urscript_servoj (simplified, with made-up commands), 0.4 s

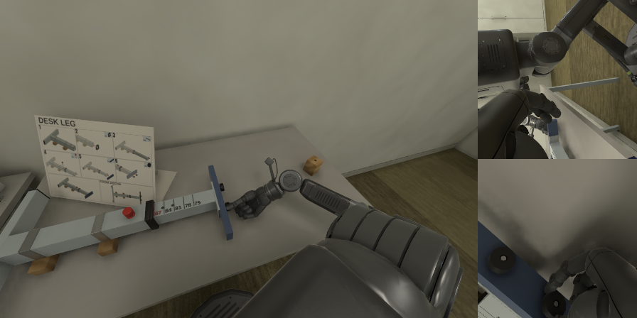R joints -24 50 9 121 94 -57 109, 329 -219 59, 32 95 2, 13 -3 -99, 7, tips 3 32 125, 26 63 126, 7 44 70, -10 42 62, -22 41 57. L joints -49 60 60 111 -46 104 31, 215 391 174, 49 -57 -66, 77 64 1, 81, tips 15 2 124, 23 -94 125, 6 -95 125, -10 -41 66, -22 -40 59. Torso joints 285. Base. Head -37 42. Camera 78 -50 579, 56 -45 -70, -61 -79 3
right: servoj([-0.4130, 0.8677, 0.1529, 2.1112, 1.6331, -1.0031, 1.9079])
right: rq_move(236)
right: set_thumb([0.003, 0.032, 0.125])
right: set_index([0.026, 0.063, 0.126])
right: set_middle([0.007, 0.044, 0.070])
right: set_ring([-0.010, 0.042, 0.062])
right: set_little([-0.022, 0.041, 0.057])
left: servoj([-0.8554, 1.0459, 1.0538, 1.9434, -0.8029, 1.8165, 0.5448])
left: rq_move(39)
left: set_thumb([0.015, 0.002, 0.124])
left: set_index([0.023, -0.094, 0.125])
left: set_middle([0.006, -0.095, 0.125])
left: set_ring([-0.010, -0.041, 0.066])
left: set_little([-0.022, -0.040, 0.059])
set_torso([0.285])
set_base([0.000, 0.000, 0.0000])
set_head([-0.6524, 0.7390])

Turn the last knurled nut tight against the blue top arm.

right: servoj([-0.4127, 0.8680, 0.1529, 2.1109, 1.6359, -1.0049, 1.9071])
right: rq_move(255)
right: set_thumb([0.017, 0.038, 0.122])
right: set_index([0.017, 0.056, 0.123])
left: rq_move(38)
left: set_index([0.023, -0.095, 0.125])
left: set_middle([0.006, -0.096, 0.125])
left: set_little([-0.021, -0.040, 0.058])
set_base([0.000, 0.000, -0.0002])
